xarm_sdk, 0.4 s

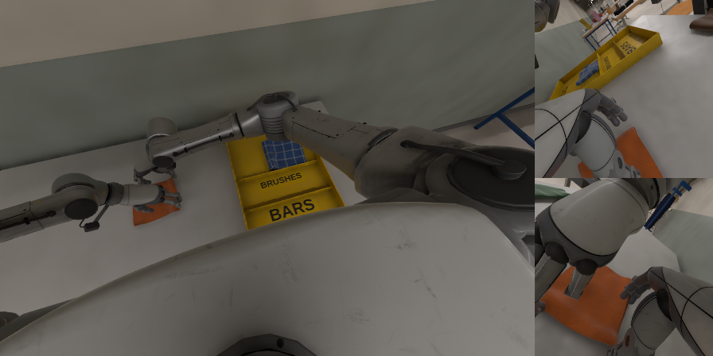R 514 277 846, 0 2 -100, -3 100 2, 75, tips 11 5 134, 26 96 135, 7 97 135, -11 43 71. L 401 274 846, 0 2 -100, -3 100 2, 76, tips 11 -5 134, 25 -97 135, 7 -97 135, -11 -43 72. Base. Camera 114 -16 1461, 41 -14 -90, -31 -95 0
right.set_servo_cartesian([514.0, 276.8, 846.4, 179.0, 0.0, -178.4])
right.set_gripper_position(616)
right.move_thumb(11.2, 5.3, 133.9)
right.move_index(25.6, 96.4, 135.2)
right.move_middle(7.0, 96.9, 135.2)
right.move_ring(-10.7, 43.4, 71.3)
left.set_servo_cartesian([400.5, 273.6, 845.6, 179.1, -0.1, -178.5])
left.set_gripper_position(623)
left.move_thumb(11.1, -4.7, 134.0)
left.move_index(25.4, -96.8, 135.2)
left.move_middle(7.1, -97.1, 135.1)
left.move_ring(-10.5, -43.2, 71.5)
base.move(0.0, 0.0, 0.0)

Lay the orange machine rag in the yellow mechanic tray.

right.set_servo_cartesian([513.4, 285.5, 846.2, 179.0, 0.1, -178.4])
right.move_thumb(11.5, 5.4, 133.9)
right.move_index(25.9, 97.0, 135.0)
right.move_middle(7.1, 97.0, 135.1)
right.move_ring(-10.6, 43.8, 71.0)
left.set_servo_cartesian([400.4, 281.6, 845.8, 179.1, -0.2, -178.6])
left.set_gripper_position(621)
left.move_thumb(11.0, -4.9, 134.0)
left.move_index(25.1, -96.7, 135.5)
left.move_middle(7.1, -97.1, 135.0)
left.move_ring(-10.6, -43.4, 70.9)
